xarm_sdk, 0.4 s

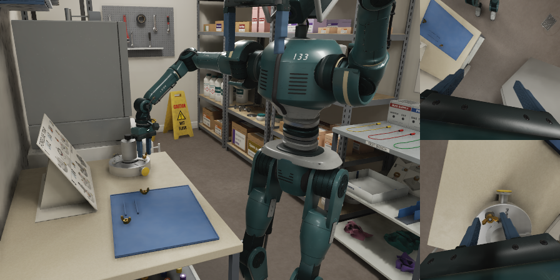R 282 -568 82, 5 3 -100, 97 26 6, 44. L 520 190 564, 0 0 -100, 0 100 0, 110. Base. Camera 1070 621 594, -67 -67 -31, -71 71 0
right.set_servo_cartesian([281.7, -568.4, 82.4, 176.6, -1.1, 104.9])
right.set_gripper_position(337)
left.set_servo_cartesian([520.0, 189.9, 563.7, 180.0, 0.1, -180.0])
left.set_gripper_position(850)
base.move(0.0, 0.0, 0.0)

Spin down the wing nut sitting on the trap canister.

right.set_servo_cartesian([279.8, -559.8, 83.5, 177.0, 1.6, 104.9])
right.set_gripper_position(330)
left.set_servo_cartesian([520.1, 189.8, 563.8, 180.0, 0.1, -180.0])
base.move(-0.3, 0.0, 0.0)
